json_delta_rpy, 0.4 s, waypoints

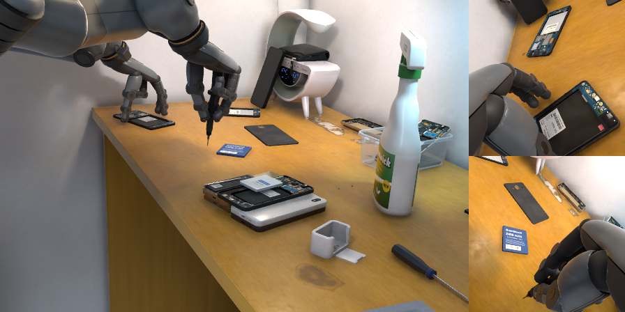R 490 -287 110, 1 1 -100, 100 0 1, 1, tips 17 37 123, 24 54 124, 6 55 125, -14 43 56. L 586 50 22, 1 0 -100, -100 -6 -1, 86, tips 17 4 124, 28 -99 125, 6 -98 125, -13 -40 67. Base. Camera -174 -1048 377, 65 68 -32, 73 -68 4

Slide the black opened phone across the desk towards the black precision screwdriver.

{"right": {"position": {"x": 0.0, "y": 0.0, "z": 0.1}, "grip": 0.00, "thumb": {"thumb_x": 1.2, "thumb_y": 16.1, "thumb_z": -6.0}, "index": {"index_x": -1.0, "index_y": -7.9, "index_z": -3.0}, "middle": {"middle_x": 0.0, "middle_y": -10.0, "middle_z": -5.0}, "ring": {"ring_x": 0.1, "ring_y": 0.1, "ring_z": 0.0}}, "left": {"position": {"x": -0.2, "y": 0.1, "z": -10.2}, "grip": 0.91, "thumb": {"thumb_x": 0.1, "thumb_y": 0.8, "thumb_z": -0.4}, "index": {"index_x": -0.2, "index_y": 0.2, "index_z": 0.1}, "middle": {"middle_x": 0.0, "middle_y": -0.7, "middle_z": -0.2}, "ring": {"ring_x": 0.0, "ring_y": 0.2, "ring_z": 0.5}}}
